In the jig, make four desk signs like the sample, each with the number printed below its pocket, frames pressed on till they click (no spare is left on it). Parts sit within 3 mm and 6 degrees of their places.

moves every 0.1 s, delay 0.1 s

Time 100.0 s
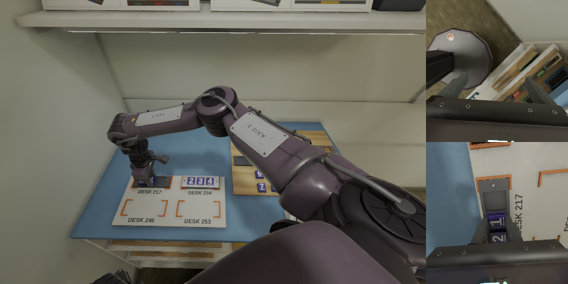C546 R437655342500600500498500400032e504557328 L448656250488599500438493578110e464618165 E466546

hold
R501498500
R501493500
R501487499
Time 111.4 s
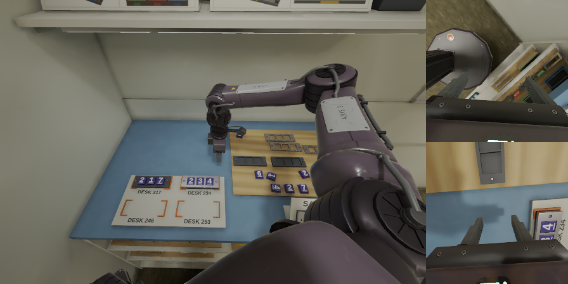C546 R510647371502600502498502400055e565548336 L448655250488599500438493578110e464618165 E466546

R556498525
R556499525
R557500525501501499500
R556499525
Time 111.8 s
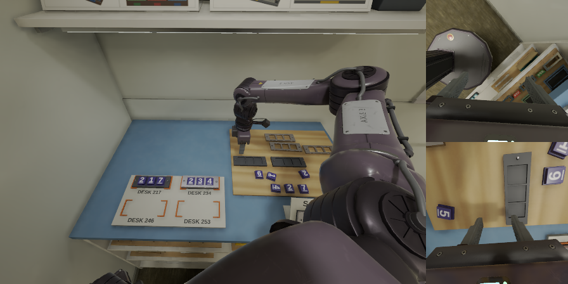C546 R535647383503600503498503400055e577548331 L448656250488599500437493578110e463618165 E466546

R557499525
R557499525501500499500
R556498525501500498500
R555499524
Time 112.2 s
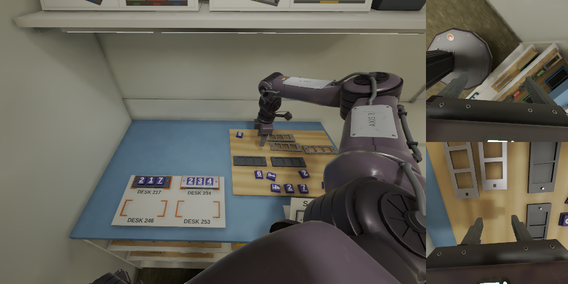C546 R560647395504600504498504400055e582549328 L447656250488599500438493578110e463618165 E466546

R554501524501500499500
R549501522
R540502517
R527502512501500499500
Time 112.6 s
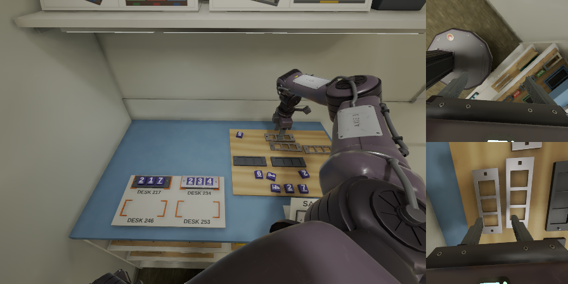C546 R583648405505600504498504400055e577552331 L447655250488599500438493578110e463618165 E466546

R514500506
R505499501
hold
hold
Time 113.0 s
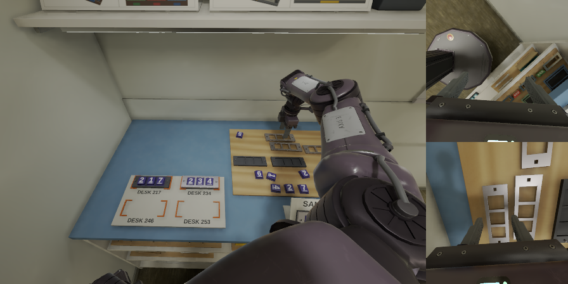C546 R589649408506600504498504400055e572556334 L447656250488599500437493578110e463618165 E466546

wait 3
R499498498
R498498497
hold
hold
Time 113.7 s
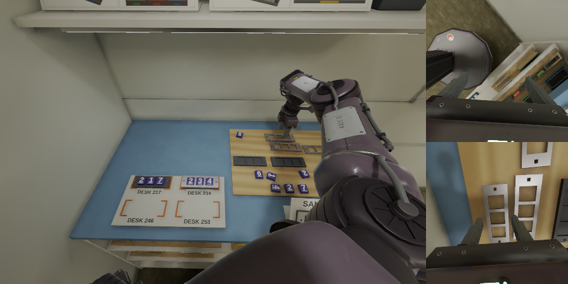C546 R588649408506600505498505400055e572556333 L447656250488599500438493578110e463618165 E466546

hold
R501499498501501500503
R502499498
R503498499
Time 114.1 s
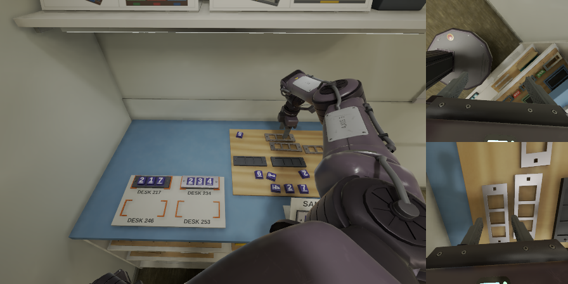C546 R589649408506600505497505400055e573556333 L447656250488599500438493578110e463618165 E466546

hold
hold
R500499498
hold
hold
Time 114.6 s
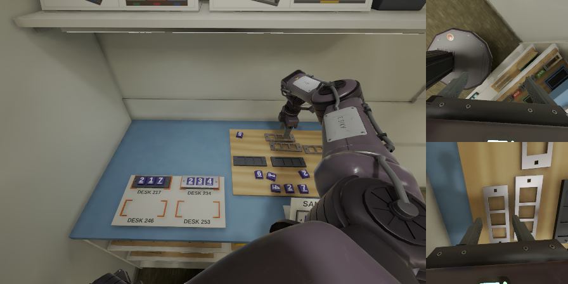C546 R589649408506600505497505400058e572556333 L447656250488599500437493578110e463618165 E466546

R500498498
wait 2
R498506498
R497514498
R498517498
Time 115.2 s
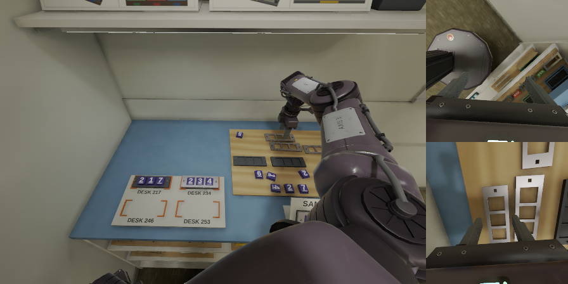C546 R589651408506600505497505400058e572557334 L447656250488599500437493578110e463618165 E466546

R499515498
R500510498
R499507498500500499460
R499507498500500499460
